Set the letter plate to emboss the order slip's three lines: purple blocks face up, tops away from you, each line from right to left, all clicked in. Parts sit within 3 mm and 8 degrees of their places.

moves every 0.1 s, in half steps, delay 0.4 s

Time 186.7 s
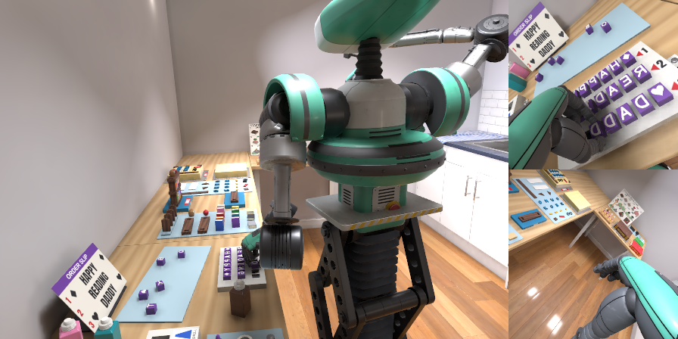C515 R596521572501600500470500595096t515488623i521606624m504606625r487607622l472604602e674477500 L492645492499600501600501510009t515470624i515438625m507455563r490457556l478459551e510587409

hold
L501494499
hold
Li500503499
Lt500502500i500500499
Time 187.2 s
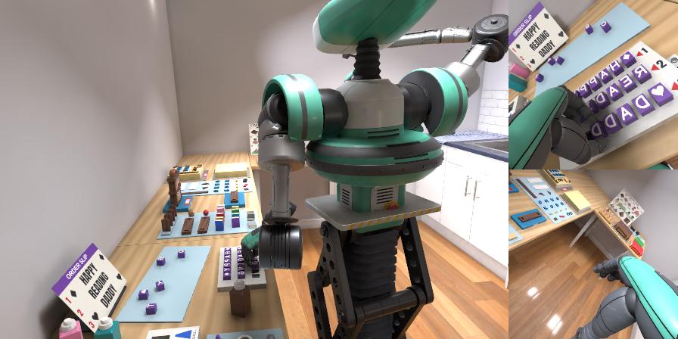C515 R595521572501600500470500595096t515488623i521606624m504606625r487607622l472604602e674477500 L492644492500600500600500509013t515473624i515436625m507455563r490457556l478459551e510587409

L500498500t500505500i500496499m500500502r500501502l500501502
L500492500t500506500i500494500m500501507r500502506l500502505
L500480500t500503500m500501505r500501505l500501504
L497472500m500500506r500501503
L483472495501506490500m500500502r500502504l501502503
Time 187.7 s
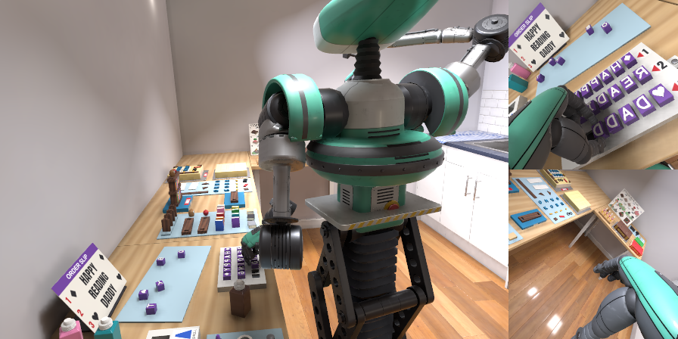C515 R596521572501600500470500595096t515488623i521606624m504606625r487607622l472604602e674477500 L492643492500600500600500509012t515472624i515436625m507455563r490457556l478459551e510587408

L463480489500514477500m500500502l501502503
L436492482500524463500m500500502e446470464
L412500478498534453500r500500502
L394500474497542452500m500500502l500499501
L385500472494548458500m500500502
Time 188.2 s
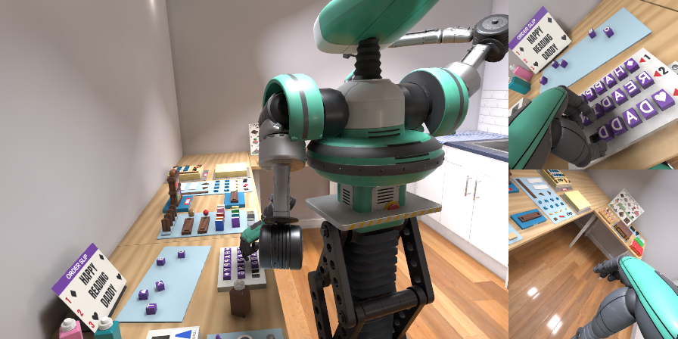C515 R596521572501600500470500595096t515488623i521606624m504606625r487607622l472604602e674477500 L491638491502600501600498508020t515477624i515430625m507456570r490459561l478460556e509586407

L384498473494550469500r500499501l500499501
L387498473497550483500m500500502
L389498473501548496500
L391498469506548508500
L394498466516550521500
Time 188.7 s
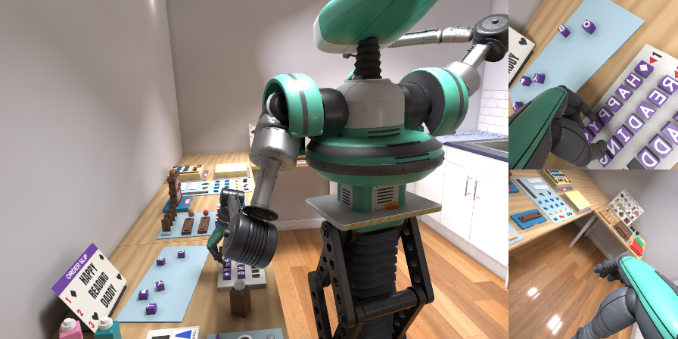C515 R595521572501600500470500595096t515488623i521606624m504606625r487607622l472604602e674477500 L466637484539591487587459474019t515477624i515429625m507456573r490461565l479461559e487575400

L396500463526550531500
L406500464534544534500
L419502468537538534500
L440512475533528527500
L462520482524518518500
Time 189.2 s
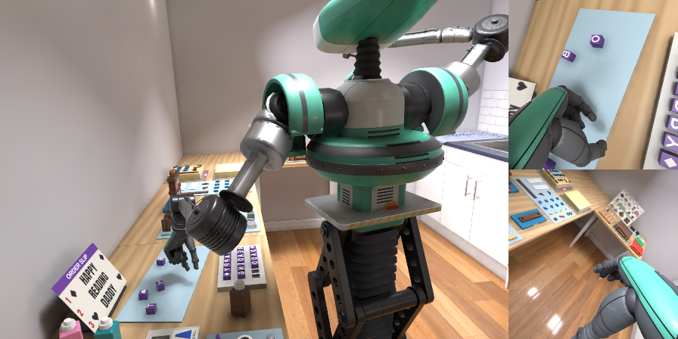C515 R595521572501600500470500595096t515488623i521606624m504606625r487607622l472604602e674477501 L437637476526594477569465436019t515477624i515429625m507456574r490460566l479461559e478565396

L483518489513508510500e501492493
L496508496
hold
hold
hold
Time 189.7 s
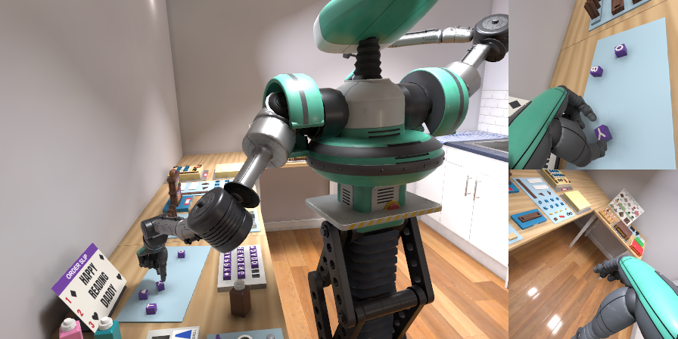C515 R596521572501600500470500595096t515488623i521606624m504606625r487607622l472604602e674477500 L419639471501600498553498415019t515477624i515429625m507456574r490460566l479461559e481562390

hold
hold
hold
L501510501
L501520501501500501500
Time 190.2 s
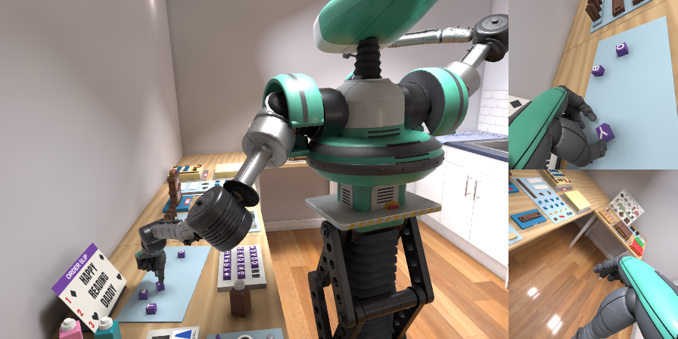C515 R596521572501600500470500595096t515488623i521606624m504606625r487607622l472604602e674477501 L419640471500600500553500415019t515477624i515429625m507456574r490460566l479461559e481561390

L500524500
L500522500t500498500i500502500
L500514500t500492500i500507500
Lt500499500i500502500
L500500500t501495499i501505499m500500499r500500499l500500499
Lt500498500i500503500m499500500r499500500l500500501
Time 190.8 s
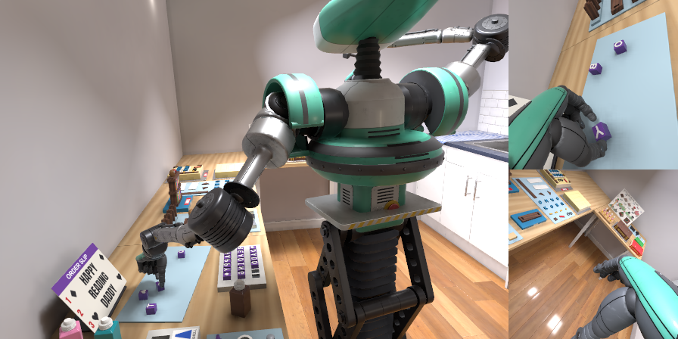C515 R596521572501600500470500595096t515488623i521606624m504606625r487607622l472604602e674477501 L419643471499600501553501415019t515477624i515429625m507456574r490460566l479461559e481562391

hold
Lt500501500i499499500r500500501
Lt501497499i501503499m500500499r500500499l501500499
Lt501492498i501507498m500500497r500500497l501500497
Lt501491498i501509498r500500497
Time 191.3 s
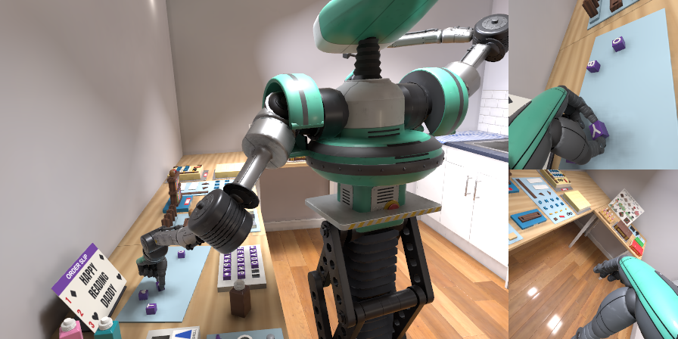C515 R596521572501600500470500595096t515488623i521606624m504606625r487607622l472604602e674477501 L419645471499600501553501415012t515472624i516435625m507456574r490460565l478461559e481563391

L500496500t501490498i501509498m500500497r500500497l501500497
L500480500i501510498m500500497r500500497l501500497
L503462500500502500500t500490498m500500497
L514456503500512500500i501510497m500500497r500500497l500500498
L533460507500526500500m500500497r500499497l500500498e503482483
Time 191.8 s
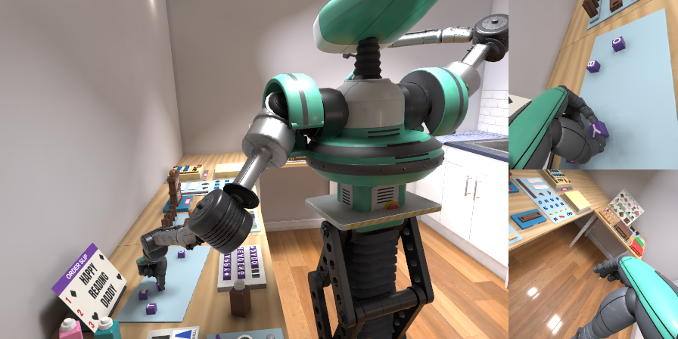C515 R596521572501600500470500595096t515488623i521606624m504606625r487607622l472604602e674477501 L419645471499600501553501415010t515471624i516436625m506456571r490460564l479461558e481563391

L557470511500546500500e517500489
L579482516500564500500t501489497m500500497r500499497l500499498e531520497
L599490522500578500500e521518501
L611496524501588499500m500500497r500499498e497502503
L615500523500592497500
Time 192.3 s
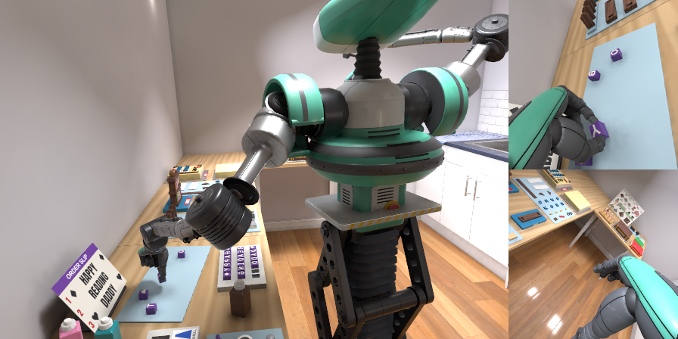C515 R596521572501600500470500595096t515488623i521606624m504606625r487607622l472604602e674477501 L423636472499600501541501409010t515471624i515437625m506456567r490460559l479461554e483559387

L615500523500594497500m500499498r500499499l500499499
L615500523500594500500
L616500524500594500500
L618500523499594499500r499499499
L615500523499592499500
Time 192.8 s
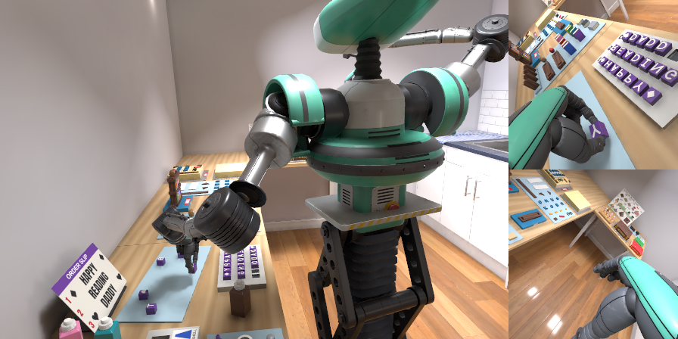C515 R596521572501600500470500595096t515488623i521606624m504606625r487607622l472604602e674477500 L447634477499600501477501403010t515470624i515436625m506456563r490459557l479460552e484560388

L603506520499584499500
L589514517499572499500
L565522511499554499500
L543524508499536499500
L521518504500518500500
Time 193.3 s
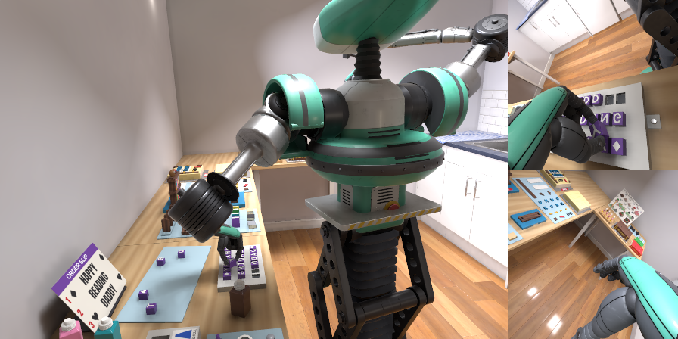C515 R596521572501600500470500595096t515488623i521606624m504606625r487607622l472604602e674477500 L478634482499600501412499452010t515470624i515436625m506455562r490458556l478459551e470558397

hold
hold
hold
hold
hold
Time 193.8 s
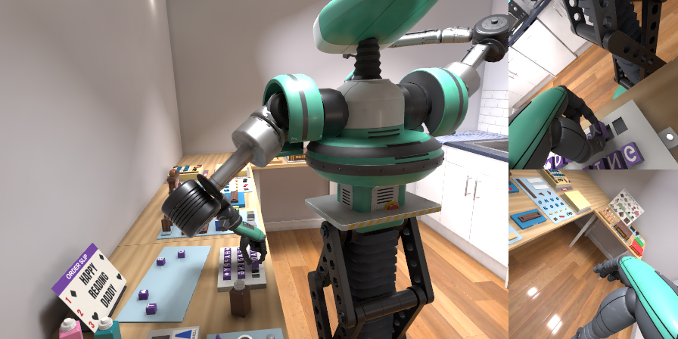C515 R596521572501600500470500595096t515488623i521606624m504606625r487607622l472604602e674477500 L493639485499600500400499494010t515470624i515436625m506455562r489457556l478459551e464563410

L499500499
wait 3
L501508499499502499500
L501516499499504499500
L501516499
L500512500
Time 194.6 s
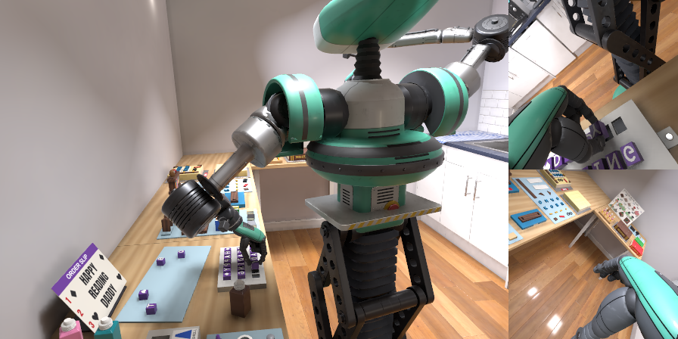C515 R596521572501600500470500595096t515488623i521606624m504606625r487607622l472604602e674477500 L493639485499600500400499494010t515470624i515436625m506455562r489457556l478459551e464563409

L500510500
L500510500
hold
hold
hold
